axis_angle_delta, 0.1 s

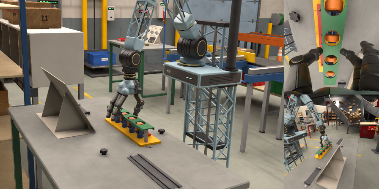R 549 173 95, 2 2 -100, 100 2 2, 53, tips 0 -40 175, 30 97 176, 0 37 178, -30 94 177. Base. Camera 1297 1668 645, -47 -85 -26, -88 47 3

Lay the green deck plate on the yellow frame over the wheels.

position: 0.0 -0.1 -0.4; rotation: 0.77 0.64 -0.09 0.1; gripper: 3.8; thumb: 0.0 2.0 -0.5; index: 0.0 0.0 0.0; middle: 0.0 -3.2 -1.0; ring: 0.0 0.0 0.0
base: 0.0 0.0 0.0
